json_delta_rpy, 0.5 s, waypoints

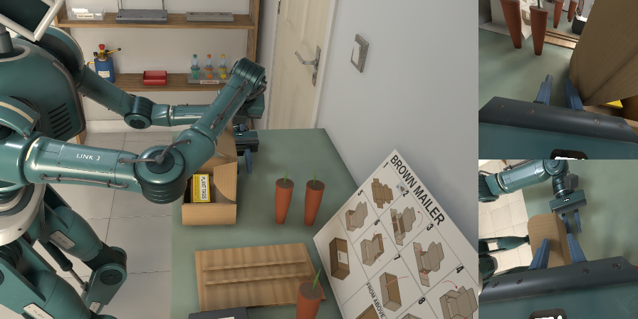R 526 24 1069, -5 51 -86, 99 -5 -9, 35. L 563 56 907, 1 -94 -35, -100 -1 -1, 24. Base. Camera 381 -936 1609, 14 82 -55, 99 -14 5

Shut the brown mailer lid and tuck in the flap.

{"right": {"position": {"x": 1.1, "y": -0.1, "z": -4.0}, "rotation": {"roll": -0.3, "pitch": -0.2, "yaw": -0.1}, "grip": 0.31}, "left": {"position": {"x": -4.6, "y": 0.2, "z": -0.6}}, "base": {"forward": 0.0, "left": -0.1, "turn_left": 0.0}}
